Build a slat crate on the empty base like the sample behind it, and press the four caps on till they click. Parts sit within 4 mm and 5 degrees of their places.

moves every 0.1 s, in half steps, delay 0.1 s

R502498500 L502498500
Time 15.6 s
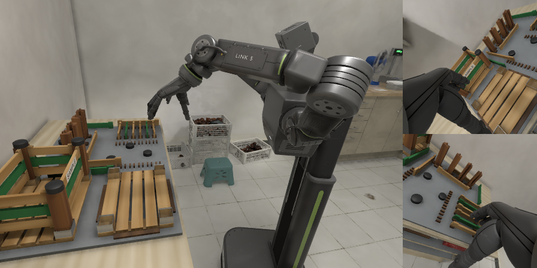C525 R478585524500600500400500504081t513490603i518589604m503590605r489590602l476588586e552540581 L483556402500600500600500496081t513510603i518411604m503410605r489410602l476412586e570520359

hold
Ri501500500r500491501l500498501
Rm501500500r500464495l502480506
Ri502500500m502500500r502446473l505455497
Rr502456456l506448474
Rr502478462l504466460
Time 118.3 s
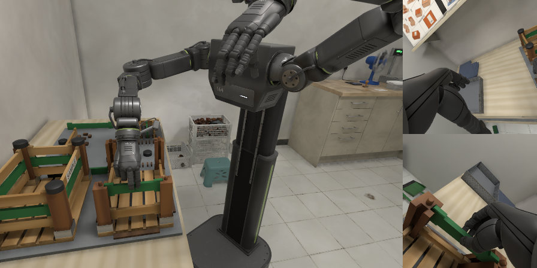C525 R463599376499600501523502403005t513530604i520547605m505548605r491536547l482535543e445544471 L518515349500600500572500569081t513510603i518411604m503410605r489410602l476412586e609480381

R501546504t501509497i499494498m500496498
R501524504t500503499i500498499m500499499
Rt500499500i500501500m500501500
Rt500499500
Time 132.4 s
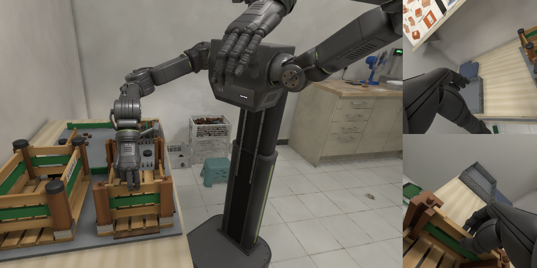C525 R463598377501600498520498402011t512527605i520550605m505551605r491536547l482535543e446552474 L518515349500600500572500569081t513510603i518411604m503410605r489410602l476412586e609480381

Rm500502500r500499503l500498504
R501484504r500499505l500499503
R499456504r500499504l500500502
R495442524498506502500r500499504l501500501
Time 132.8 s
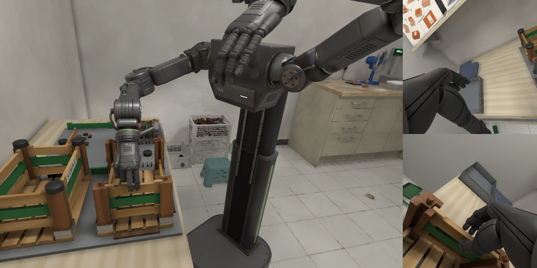C525 R463597377501600498520498402017t512524605i520554605m505554605r491534552l482533546e446552474 L518515349500600500572500569081t513510603i518411604m503410605r489410602l476412586e609480381

R487446558500516502500r500500502l501500501
R481470596500526500500r500500502l500500501
R474494622500532500500l500500501e455498609
R470512635500534500500l500500501e461504622
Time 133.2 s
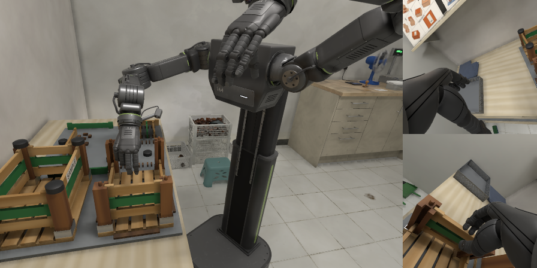C525 R460589386500600498510498401017t512524605i520554605m505554605r491534555l482533548e441549481 L518516348500600500572500569081t513510603i518411604m503410605r489410602l476412586e609480381

R471522639502536500500l500500501e471506626
R471526637502536498500l500500501
R473526636502536498500l501500501
R471526637502536500500l501500501
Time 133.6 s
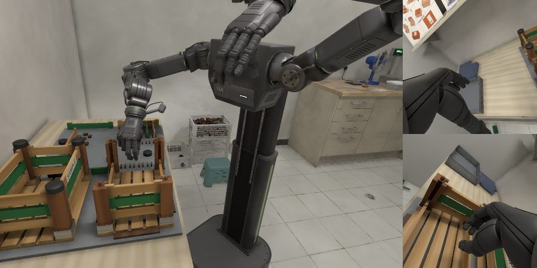C525 R455593409500600498490498401017t512524605i520554605m505554605r491534556l482533549e435550502 L518515349500600500572500569081t513510603i518411604m503410605r489410602l476412586e609480381

R471526639502536500500
R471528639502536500500t500501500
R471526639502536500500
R471526637502536500500
